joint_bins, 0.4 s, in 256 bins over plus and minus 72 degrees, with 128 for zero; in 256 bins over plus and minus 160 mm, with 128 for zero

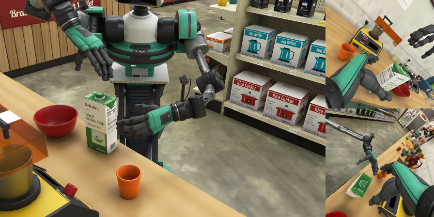R joints 132 37 -112 68 -44 70 146, 586 -148 292, 0 0 -100, 49 87 0, 96, tips 15 -10 123, 21 105 124, 4 104 125, -12 105 122, -28 103 103. L joints 60 17 -37 64 109 -58 16, 605 -42 150, -42 -89 -20, -91 42 1, 96, tips 15 18 120, 21 -110 122, 4 -110 123, -13 -111 119, -28 -108 100. Torso joints 252. Camera 1513 -24 670, -88 9 -48, 7 100 5

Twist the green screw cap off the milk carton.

128 128 128 128 128 128 128 255 128 128 128 128 128 128 128 128 128 128 128 128 128 128 128 134 111 126 107 129 120 116 255 128 125 129 128 131 129 128 131 130 128 130 129 127 130 129 128
